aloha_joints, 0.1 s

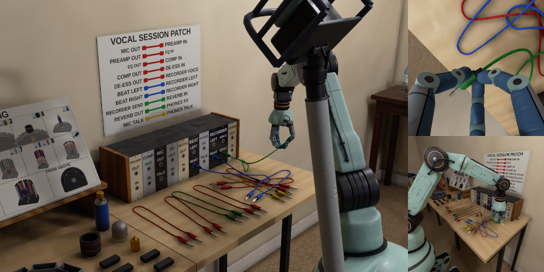R joints 36 19 88 7 64 -63, 415 -292 115, -1 0 -100, 91 42 -1, 6, tips 0 -15 146, 7 6 144, -5 6 143. Torso joints 131. Base. Camera -597 1187 782, 65 -68 -33, -72 -69 0
[0.623, 0.331, 1.534, 0.124, 1.121, -1.099, 0.04, 0.000, -0.015, 0.146, 0.007, 0.006, 0.144, -0.005, 0.006, 0.143, 0.131, 0.000, 0.000, 0.000]

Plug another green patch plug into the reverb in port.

[0.562, 0.394, 1.437, 0.118, 1.143, -1.432, 0.15, 0.001, 0.015, 0.126, -0.014, -0.016, 0.121, 0.008, -0.018, 0.127, 0.131, 0.000, 0.000, 0.000]
